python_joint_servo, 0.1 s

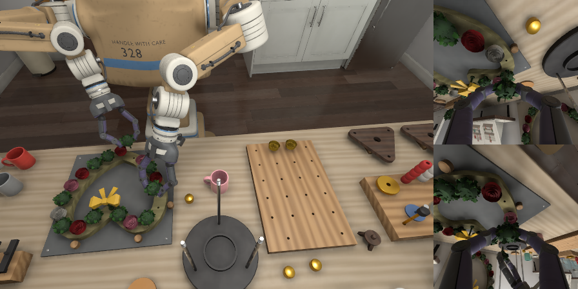R joints 112 19 -99 132 -72 -22 81, 391 -81 120, 48 28 -83, -51 86 0, 30, tips 0 -21 145, 0 25 146. L joints 109 6 -110 75 -48 -1 40, 568 19 121, 46 -32 -83, 57 82 0, 30, tips 0 23 145, 0 -24 146. Torso joints 406. Base. Camera 856 164 655, -62 5 -79, 9 100 -1
right.servo_j([1.949, 0.338, -1.722, 2.297, -1.250, -0.388, 1.418])
right.gripper.move(0.030)
right.move_thumb(0.000, -0.021, 0.145)
right.move_index(0.000, 0.025, 0.146)
left.servo_j([1.910, 0.098, -1.928, 1.318, -0.842, -0.014, 0.692])
left.gripper.move(0.030)
left.move_thumb(0.000, 0.023, 0.145)
left.move_index(0.000, -0.024, 0.146)
torso.move(0.406)
base.move(0.000, 0.000, 0.000)

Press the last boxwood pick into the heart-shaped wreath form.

right.servo_j([1.898, 0.347, -1.750, 2.285, -1.234, -0.446, 1.381])
right.gripper.move(0.014)
right.move_thumb(0.000, 0.008, 0.130)
right.move_index(0.000, -0.019, 0.122)
left.servo_j([1.868, 0.063, -1.947, 1.238, -0.812, -0.006, 0.656])
left.gripper.move(0.015)
left.move_thumb(0.000, -0.007, 0.131)
left.move_index(0.000, 0.020, 0.122)
